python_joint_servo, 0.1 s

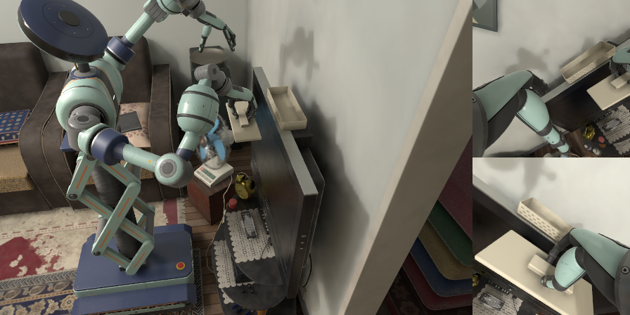R joints 80 38 -44 106 -123 102 -135, 587 -175 722, 8 4 -100, 99 8 9, 23, tips 15 25 124, 21 64 125, 4 62 125, -13 62 122. L joints 131 18 -85 83 -88 97 -115, 523 31 880, 0 0 -100, -100 0 0, 96, tips 15 12 123, 21 -106 124, 4 -106 125, -13 -107 122. Torso joints 437. Camera 415 -1203 1416, 11 75 -65, 99 -15 -1
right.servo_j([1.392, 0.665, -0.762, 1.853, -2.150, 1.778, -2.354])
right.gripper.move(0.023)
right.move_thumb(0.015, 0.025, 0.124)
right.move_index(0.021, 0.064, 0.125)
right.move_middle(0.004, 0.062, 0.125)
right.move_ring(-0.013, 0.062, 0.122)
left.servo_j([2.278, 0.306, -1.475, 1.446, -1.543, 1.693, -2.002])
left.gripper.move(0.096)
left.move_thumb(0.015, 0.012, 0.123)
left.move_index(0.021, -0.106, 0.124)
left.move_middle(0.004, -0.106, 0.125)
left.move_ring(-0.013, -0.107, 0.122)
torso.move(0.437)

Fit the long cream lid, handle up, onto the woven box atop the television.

right.servo_j([1.559, 0.596, -0.843, 1.688, -2.107, 1.772, -2.376])
right.gripper.move(0.008)
right.move_thumb(0.014, 0.040, 0.120)
right.move_index(0.021, 0.057, 0.123)
right.move_middle(0.004, 0.056, 0.124)
right.move_ring(-0.013, 0.060, 0.121)
left.servo_j([2.276, 0.308, -1.476, 1.451, -1.543, 1.691, -2.000])
torso.move(0.439)
